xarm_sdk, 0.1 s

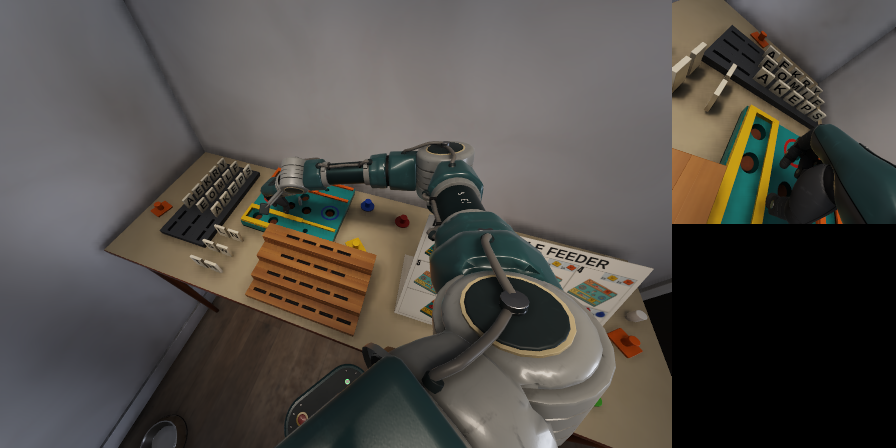R 619 -175 95, 5 -11 -99, 93 36 0, 20, tips 15 22 125, 15 71 126, 6 44 74, -10 40 66, -21 39 59. Base. Head -34 54. Camera 114 -45 691, 48 -33 -82, -57 -82 0
arm.set_servo_cartesian([618.7, -174.9, 95.2, 179.7, 6.8, 110.9])
arm.set_gripper_position(178)
arm.move_thumb(15.4, 22.4, 124.6)
arm.move_index(15.5, 71.1, 125.5)
arm.move_middle(6.2, 44.0, 74.1)
arm.move_ring(-9.7, 39.7, 65.9)
arm.move_little(-21.1, 39.3, 59.3)
base.move(0.0, 0.0, 0.0)
head.move(-34.5, 54.5)

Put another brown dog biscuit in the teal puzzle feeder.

arm.set_servo_cartesian([605.9, -209.7, 124.7, 179.7, 8.7, 101.7])
arm.set_gripper_position(181)
arm.move_thumb(15.6, 22.6, 124.6)
arm.move_index(15.4, 71.0, 125.5)
arm.move_middle(6.0, 44.1, 73.7)
arm.move_ring(-9.8, 39.7, 66.0)
arm.move_little(-21.0, 39.4, 59.4)
base.move(-0.2, -0.2, 0.0)
head.move(-34.4, 54.5)
